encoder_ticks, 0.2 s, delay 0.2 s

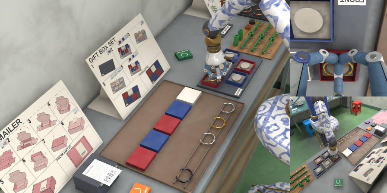R joints 27 50 5 94 -12 46 -75, 479 -202 35, -17 -1 -99, 48 87 -9, 3, tips 0 -10 132, 8 4 132, -9 5 132. Torso joints 531. Base. Camera -44 1222 1172, 42 -65 -63, -86 -50 -6
2357,2615,2108,3114,1914,2571,1193,3,0,-10,132,8,4,132,-9,5,132,531,0,0,2048

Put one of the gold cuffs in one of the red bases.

2357,2619,2108,3112,1913,2572,1193,0,0,-8,131,5,6,131,-5,1,129,531,0,0,2048
